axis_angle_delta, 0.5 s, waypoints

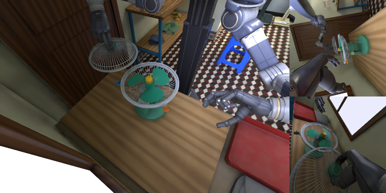R 427 -242 318, 1 0 -100, 70 71 0, 47, tips 15 15 124, 23 77 126, 6 77 126, -10 43 56, -22 42 51. L 509 286 275, 69 -55 -46, 55 82 -15, 60, tips 15 -9 124, 24 -84 126, 7 -84 126, -10 -40 66, -21 -39 60. Base. Camera 788 240 686, -44 -38 -82, -56 82 -8

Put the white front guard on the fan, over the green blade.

right position: 2.8 18.6 2.2; rotation: 0.98 0.01 -0.20 0.1; gripper: 3.2; thumb: 0.2 2.5 -0.5; index: -0.1 -1.3 -0.2; middle: 0.0 -1.2 -0.3; ring: 0.0 0.0 0.0; little: 0.1 -0.1 0.1
left position: 0.0 0.1 -0.1; gripper: 6.0; thumb: 0.0 0.0 0.0; index: 0.0 0.0 0.0; middle: 0.0 0.0 0.0; ring: 0.0 0.0 0.0; little: 0.0 0.0 0.0
base: 0.0 0.0 0.0
